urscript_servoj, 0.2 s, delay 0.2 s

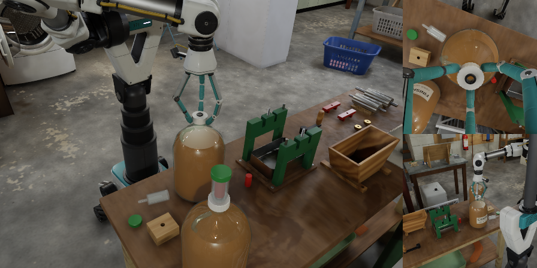R joints 137 32 -124 100 -58 77 162, 499 -79 270, 0 0 -100, 30 95 0, 41, tips 0 -26 198, 23 14 200, -24 15 200. Torso joints 272. Camera 1047 -574 750, -59 55 -59, 67 75 2
servoj([2.3858, 0.5576, -2.1591, 1.7481, -1.0086, 1.3360, 2.8192])
rq_move(194)
set_thumb([0.000, -0.026, 0.198])
set_index([0.023, 0.014, 0.200])
set_middle([-0.024, 0.015, 0.200])
set_torso([0.272])

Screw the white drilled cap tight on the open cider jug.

servoj([2.3864, 0.5570, -2.1598, 1.7473, -1.0076, 1.3370, 2.8187])
rq_move(176)
set_thumb([0.000, -0.033, 0.199])
set_index([0.030, 0.017, 0.199])
set_middle([-0.029, 0.018, 0.200])
